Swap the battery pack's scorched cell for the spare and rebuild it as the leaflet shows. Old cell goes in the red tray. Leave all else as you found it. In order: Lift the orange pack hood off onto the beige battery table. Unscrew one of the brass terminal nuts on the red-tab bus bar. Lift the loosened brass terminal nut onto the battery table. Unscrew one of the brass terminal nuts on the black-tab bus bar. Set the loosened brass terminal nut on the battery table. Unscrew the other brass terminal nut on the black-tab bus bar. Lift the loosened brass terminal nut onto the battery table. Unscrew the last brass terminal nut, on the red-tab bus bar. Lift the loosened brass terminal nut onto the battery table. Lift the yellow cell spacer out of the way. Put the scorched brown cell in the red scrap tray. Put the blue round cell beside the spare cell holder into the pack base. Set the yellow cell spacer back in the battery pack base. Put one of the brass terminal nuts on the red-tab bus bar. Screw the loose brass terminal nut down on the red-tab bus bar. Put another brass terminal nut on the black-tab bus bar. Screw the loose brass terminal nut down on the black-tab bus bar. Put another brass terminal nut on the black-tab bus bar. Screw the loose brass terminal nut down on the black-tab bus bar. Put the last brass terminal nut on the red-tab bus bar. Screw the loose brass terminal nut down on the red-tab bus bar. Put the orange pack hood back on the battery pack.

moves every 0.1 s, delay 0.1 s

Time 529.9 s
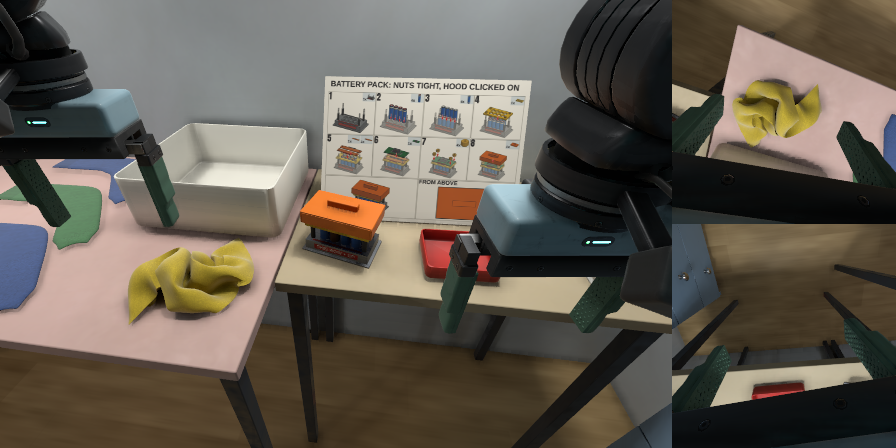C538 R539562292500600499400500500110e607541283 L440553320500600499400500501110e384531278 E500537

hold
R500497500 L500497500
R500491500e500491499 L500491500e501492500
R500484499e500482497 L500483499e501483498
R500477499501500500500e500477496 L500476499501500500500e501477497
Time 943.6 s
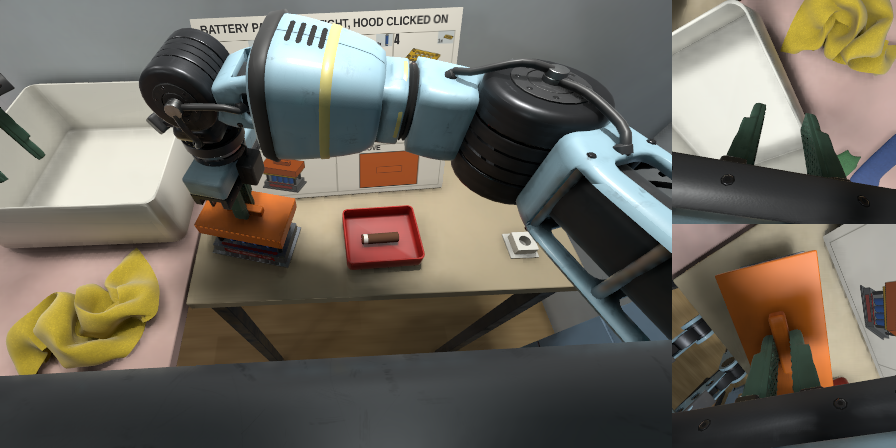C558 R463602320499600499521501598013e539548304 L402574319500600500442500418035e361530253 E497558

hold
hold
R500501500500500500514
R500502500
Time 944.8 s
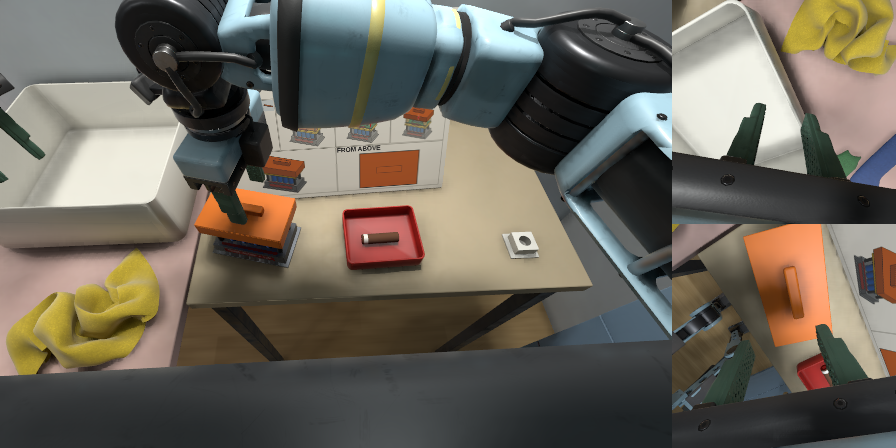C558 R471584312499600500521500598060e546540306 L402574319500600500442500418035e361530253 E497558

R514483486
R507492493
hold
hold
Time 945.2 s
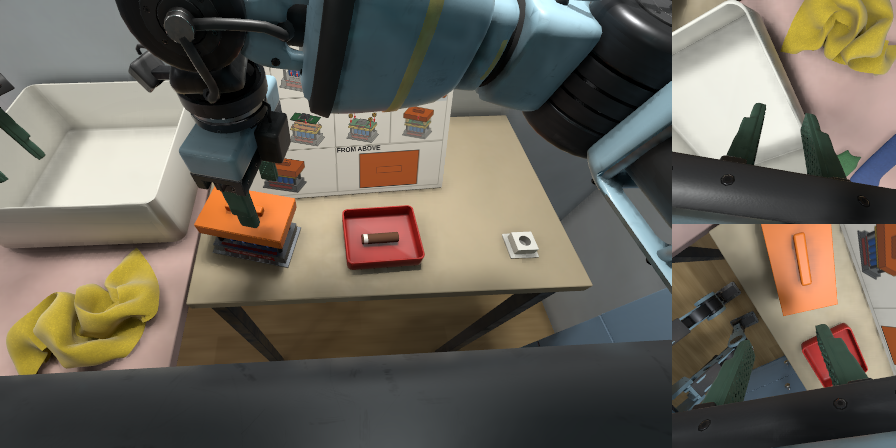C558 R476578307499600500521500598060e552537306 L402574319500600500442500418035e361530253 E497558

hold
hold
hold
hold
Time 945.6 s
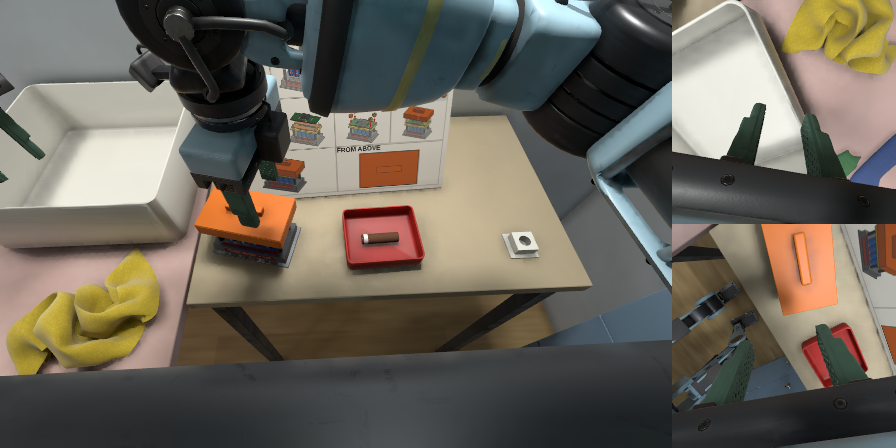C558 R476578307499600500521500598060e552537306 L402574319500600500442500418035e361530253 E497558

hold
hold
hold
hold
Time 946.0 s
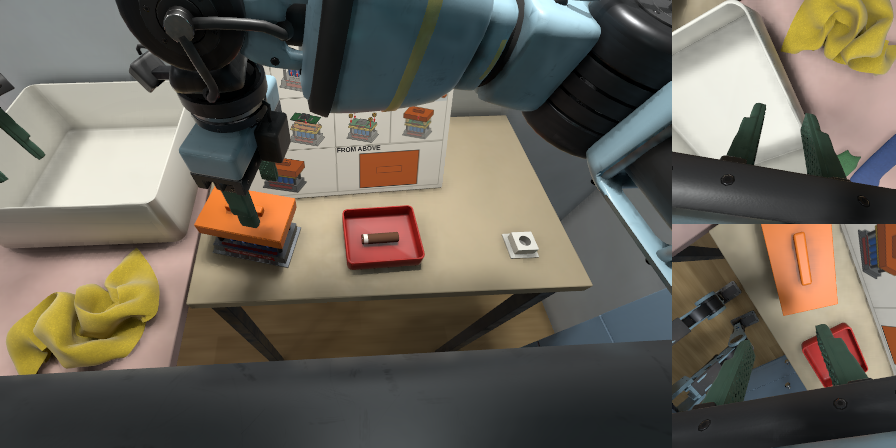C558 R476578307500600500521500598060e552537306 L402574319500600500442500418035e361530253 E497558

done
